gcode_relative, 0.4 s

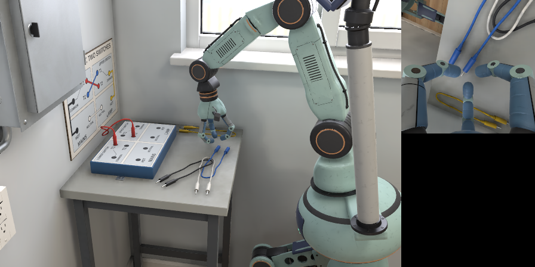R 325 -113 840, -19 1 -98, 97 -15 -19, 26, tips 0 -21 132, 18 10 133, -18 11 133. Base. Camera 167 1156 1465, 15 -89 -43, -99 -17 1

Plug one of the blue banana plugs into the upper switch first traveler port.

G91 G1 X-0.1 Y2.6 Z-27.2 A0.6 B0.0 C-0.8 S26.5
